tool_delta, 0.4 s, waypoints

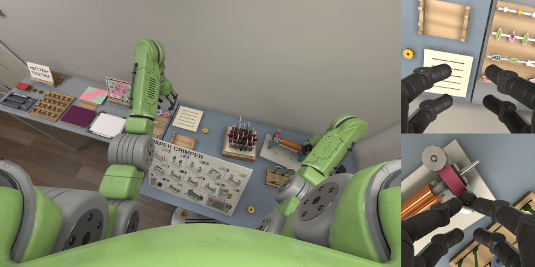R 508 726 278, 8 100 2, 49 -2 -87, 10, tips 19 -13 147, 18 13 146, -18 13 146, -18 -13 147. L -159 590 461, 0 100 0, -99 0 15, 34, tips 19 25 147, 18 -25 147, -18 -24 146, -18 25 147. Base. Head 0 62. Camera 855, 0 88 47, 100 0 0

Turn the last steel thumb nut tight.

R504512503500500417501i500500500m500500500r500500500 L500500500500500500499t500500500i500500500m500500500r500499500 B500500500
